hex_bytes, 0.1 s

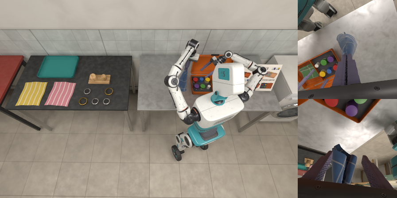R 518 1241 968, -66 71 -25, 36 0 -93, 80. L 306 1068 886, 0 100 0, -95 0 32, 2. Base. Camera 1530, -1 87 48, 100 1 0

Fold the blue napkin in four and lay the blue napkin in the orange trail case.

8008008008008008005FD800800800800800800F71800800800
